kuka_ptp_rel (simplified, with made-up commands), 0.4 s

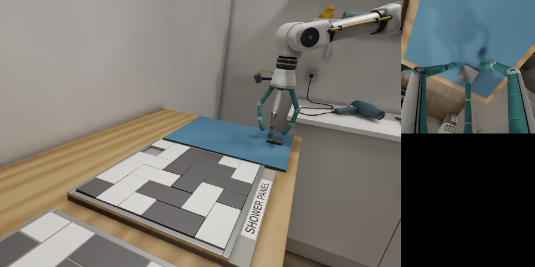R joints 89 91 -107 117 81 -74 119, 393 -535 48, 0 -1 -100, -5 -100 1, 66, tips 0 -40 200, 34 20 200, -34 19 200. Torso joints 464. Base. Camera 373 253 303, 30 -88 -36, -93 -35 8

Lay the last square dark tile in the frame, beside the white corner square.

PTP_REL {A1 -0.43, A2 0.67, A3 0.14, A4 0.00, A5 -0.10, A6 0.26, A7 -0.64}
GRIP(66.4)
